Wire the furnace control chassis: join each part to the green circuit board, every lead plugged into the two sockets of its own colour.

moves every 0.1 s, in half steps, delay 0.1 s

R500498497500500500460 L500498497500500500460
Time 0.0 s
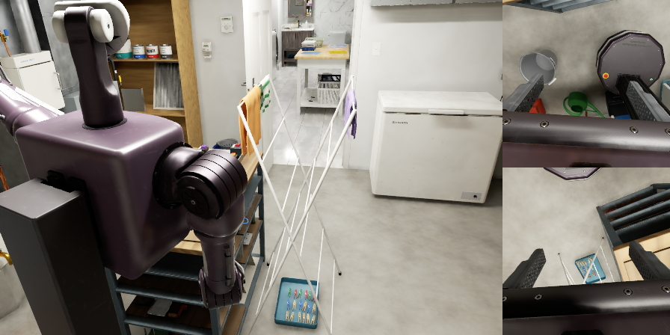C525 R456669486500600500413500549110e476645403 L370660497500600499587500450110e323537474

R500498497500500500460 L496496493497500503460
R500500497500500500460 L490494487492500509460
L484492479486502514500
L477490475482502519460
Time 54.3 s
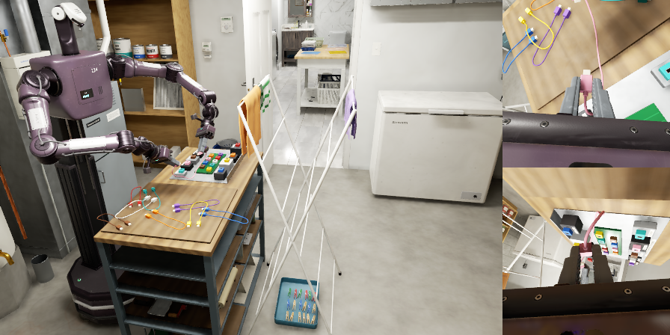C525 R405671627552565555414537536015e297621561 L428670659477572435441543569015e385587747

R486494517476456465500 L492496509487544468500
R483496517476458465500 L492496509487544468500e510484482
R485496516474458463500 L492498509486544466500e513482481
R486494517474458463500 L490496507486542466500e511488486
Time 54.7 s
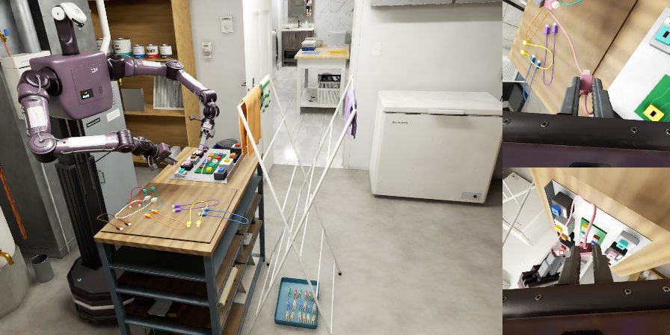C525 R402670631549563561424565494015e297618558 L427670662474573436485562577015e386582746

R486496517473458465500 L490496507486542466500
R486496517471458464500 L492498509486542466500
R486496517471458464500 L492498509484542468500
R486496517473458465500 L492496506484542468500
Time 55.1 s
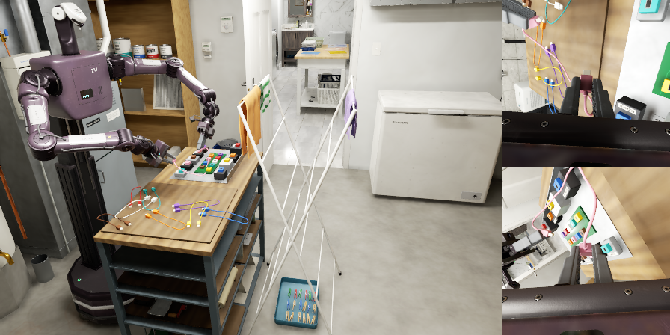C525 R399669635546562563453578459015e299614556 L426670664472573437526569568015e386580747

R486496517473458465500 L490496504486542466500
R486498517473458465500 L490498504486542466500
R487498516473460465500 L492498506484542468500
R486498517473458465500 L492498506484542468500
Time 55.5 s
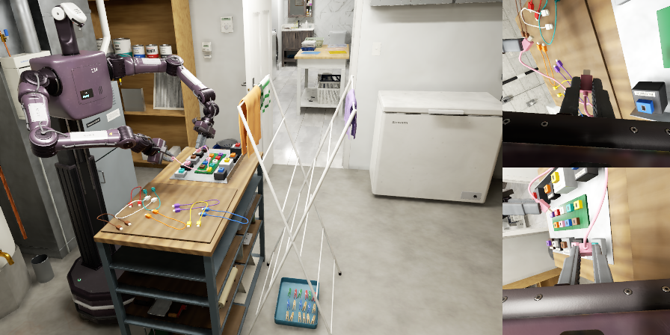C525 R397668639543563565491574434015e302610555 L425669665470573438562564546015e387577747

R486498517473458465500 L492496503483540466500
R489496517473458465500 L492496503483540466500
R489498517473458465500 L492498503484540468500
R489498517473456465500e537474508 L492498503484540468500
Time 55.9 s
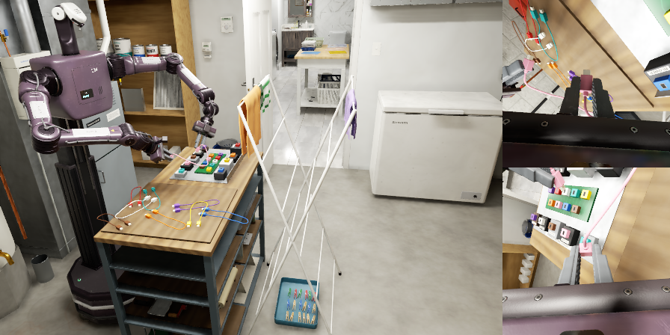C525 R395668643539565565533556424015e306606554 L424669666470573439586548515015e387574747

R489498517471456466500 L490496502483540466500
R489498517473456468500 L490496502481540468500
R486500517474456469500 L492498503483540469500
R487498516474456469500 L492498500484538468500e506504489
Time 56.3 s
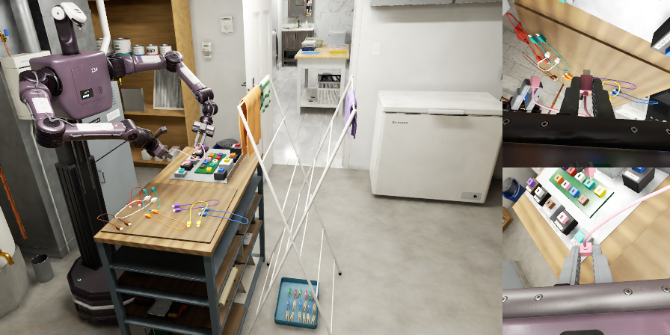C525 R393668646535568564565531431015e310602555 L423668666470573438595528486015e387572747

R489498514474460472500 L493496499486534469500
R492500511480468478500 L492498500487528476500
R493500510487476485500 L494498500491520483500
R494500503493486493500 L494498500497510492500
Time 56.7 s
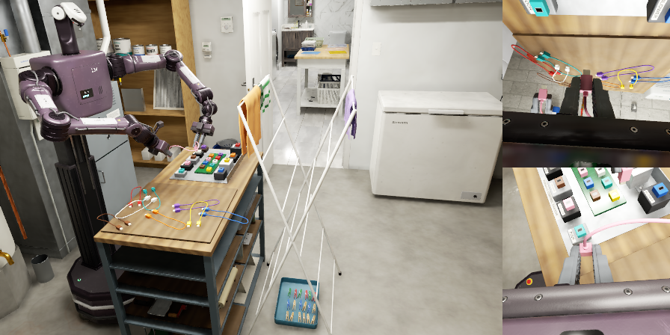C525 R392668650531573561588503452015e316596556 L422668667470573438591503458015e386571748

hold
hold
hold
R497498500
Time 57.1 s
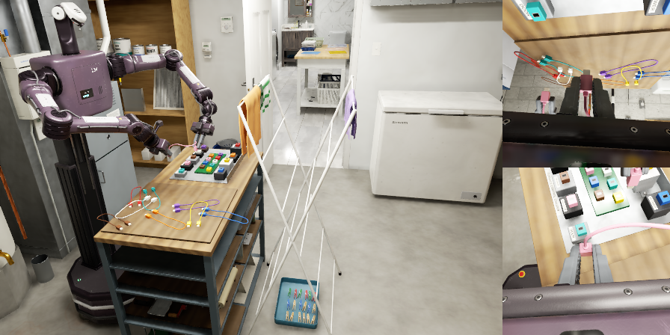C525 R391668650530573561590500456015e317596556 L422668667470573439590500456015e387571748

hold
L494500500499500499500
hold
hold
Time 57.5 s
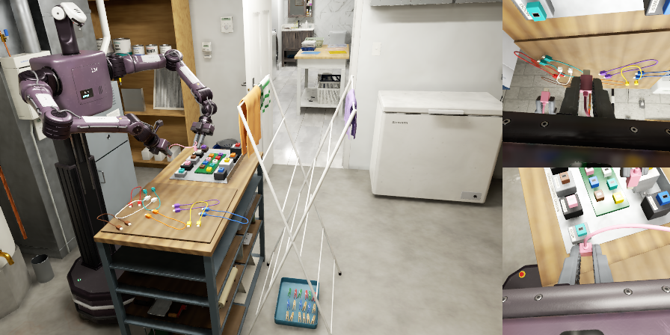C525 R391668650530573561590500456015e317596557 L421668667470573438590500456015e386571748

hold
hold
B501503505
B502512519
R497500503 B504523537
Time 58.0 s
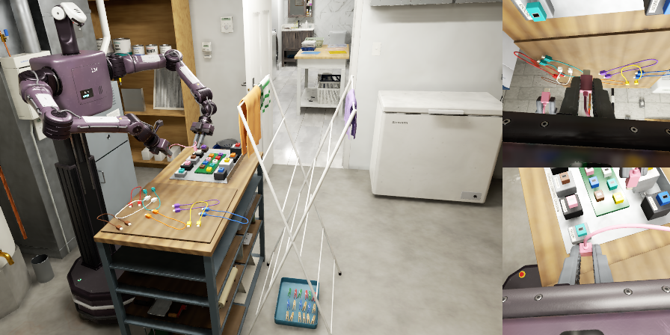C525 R392668651529573562590500457015e321596559 L422668668471573438590500457015e386571752

B505532550
B505535556
B505534554
B504527543
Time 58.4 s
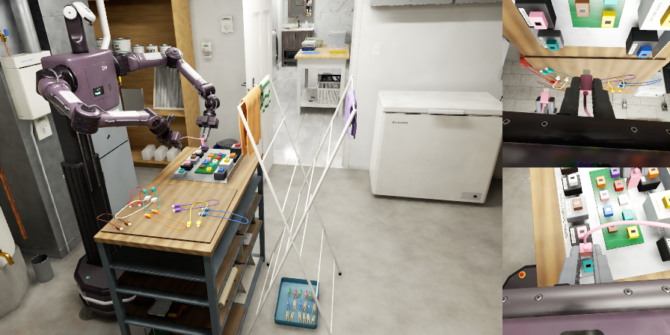C525 R401668678521574565595501469015e340596574 L428669698479573435595500469015e381571773

B502515525
L493494485
hold
hold
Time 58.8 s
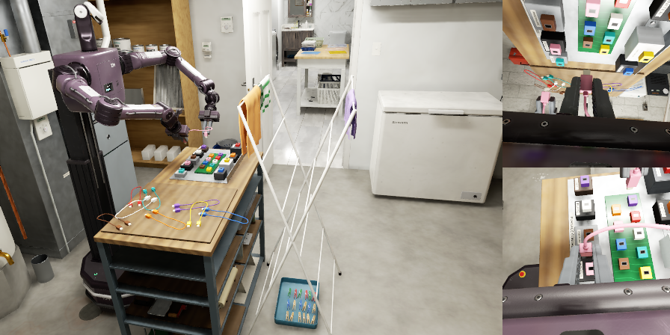C525 R403667695515574566597500477015e352596586 L428668718485572433597499478015e376571788

hold
hold
hold
hold
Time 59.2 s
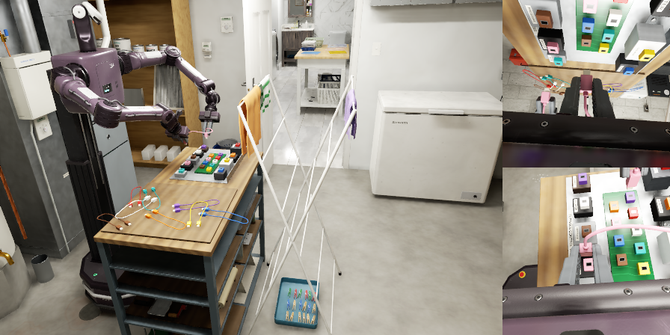C525 R404668693515573566597501477015e352596586 L429668716485573433597500477015e376571787

hold
hold
hold
hold
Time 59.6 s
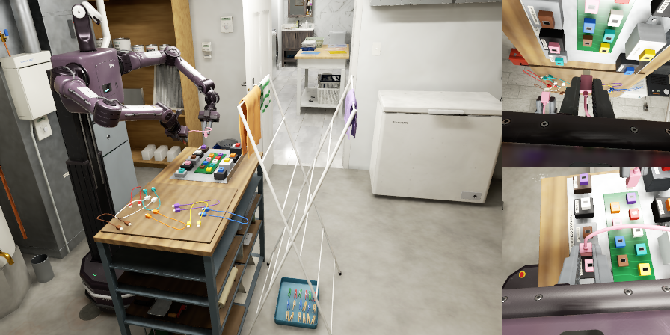C525 R403668693515573566597500477015e352596586 L429668716485573433597500477015e376571787

hold
R494498500
R496498499
hold
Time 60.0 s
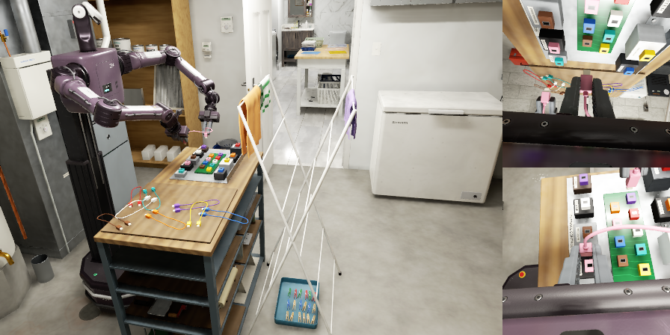C525 R403668694515573566597500477015e352596586 L428668716485573433597500477015e376571787

hold
hold
R497508497 L496514499
R497520497 L497532497
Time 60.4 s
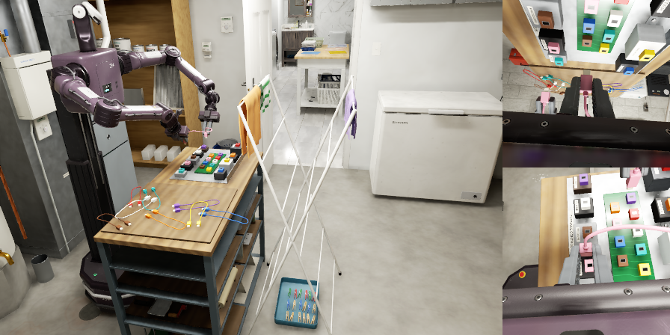C525 R403668694515573566597500477015e352596586 L429668716485573433597500477015e377572787

R496530496 L499546496
R497536494 L500554497
R497542494 L499556499501500499500
R497542497499500499500 L497552497
